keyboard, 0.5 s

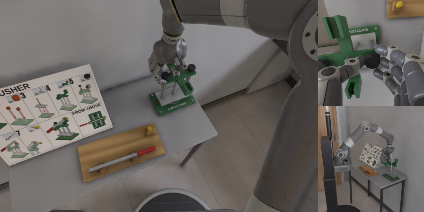R 66 579 468, 0 100 0, -97 0 -24, 28, tips 0 -24 175, 30 17 175, 0 27 178, -30 17 176. Base. Camera 804, 6 87 49, 100 -7 0

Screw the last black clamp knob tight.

> f1 s2 e56 x14 thumb 0 -5 2 index 0 2 1 middle 0 4 2 ring 0 3 2
